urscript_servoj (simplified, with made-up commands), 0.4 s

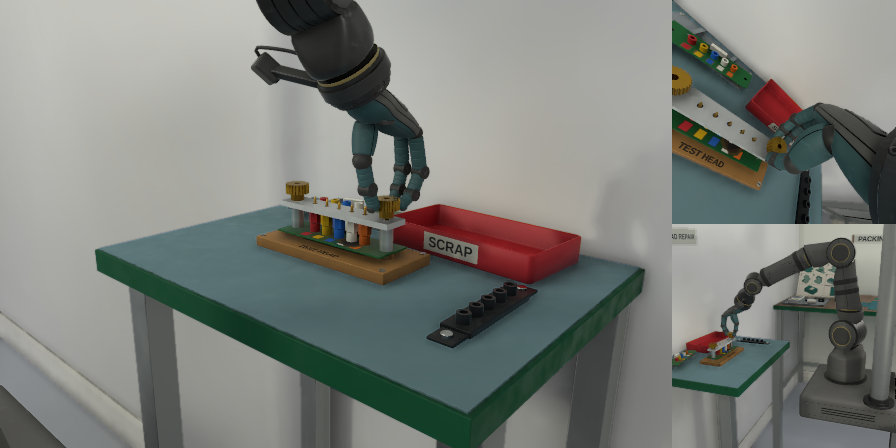R joints 15 0 20 116 -19 30 30, 490 18 73, -1 0 -100, 98 -20 -1, 19, tips 14 24 104, 20 55 105, 5 55 105. Torso joints 386. Base. Camera 39 -319 206, 72 64 -27, 67 -74 0
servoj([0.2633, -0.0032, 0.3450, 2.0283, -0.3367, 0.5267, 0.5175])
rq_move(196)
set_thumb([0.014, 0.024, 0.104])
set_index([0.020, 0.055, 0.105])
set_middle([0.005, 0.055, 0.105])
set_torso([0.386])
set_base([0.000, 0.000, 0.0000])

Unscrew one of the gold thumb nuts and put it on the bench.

servoj([0.3399, 0.0329, 0.2552, 1.9863, 0.4632, 0.5728, -0.7443])
rq_move(243)
set_thumb([0.013, 0.036, 0.101])
set_index([0.019, 0.047, 0.103])
set_middle([0.005, 0.048, 0.103])
